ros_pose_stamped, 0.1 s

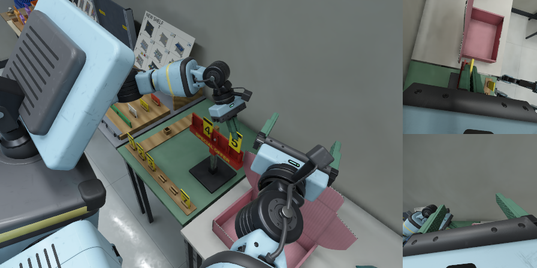R 513 -305 611, 89 44 -7, 43 -89 -13, 110. L 599 -50 333, 6 -51 -86, -99 -11 0, 3. Base. Camera 157 -479 974, 40 56 -73, 82 -57 1
right_pose: {position: {x: 0.5129, y: -0.3045, z: 0.6107}, orientation: {x: -0.721, y: -0.119, z: -0.653, w: 0.198}}
right_gripper: {position: 0.1100}
left_pose: {position: {x: 0.5991, y: -0.0495, z: 0.3330}, orientation: {x: 0.720, y: -0.642, z: 0.197, w: 0.176}}
left_gripper: {position: 0.0032}
base: {forward: 0.0000, left: 0.0000, turn_left: 0.000}

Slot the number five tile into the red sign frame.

right_pose: {position: {x: 0.5130, y: -0.3045, z: 0.6105}, orientation: {x: -0.721, y: -0.119, z: -0.653, w: 0.198}}
left_pose: {position: {x: 0.6020, y: -0.0483, z: 0.3280}, orientation: {x: 0.720, y: -0.642, z: 0.197, w: 0.176}}
left_gripper: {position: 0.0001}
